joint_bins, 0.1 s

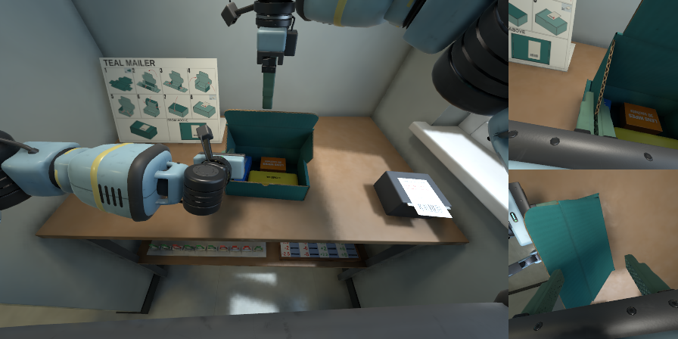R joints 144 6 -97 52 -68 101 -33, 602 -53 278, -1 0 -100, 99 -16 -1, 90. L joints 119 27 -104 121 -164 83 100, 571 54 121, 90 -11 -43, -12 -99 1, 2. Torso joints 357. Base. Head -2 49. Camera 209 -4 455, 66 -3 -75, -4 -100 0

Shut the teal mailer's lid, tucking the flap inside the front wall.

128 131 128 137 128 126 132 209 128 128 128 128 128 128 128 1 128 128 128 128 128 128
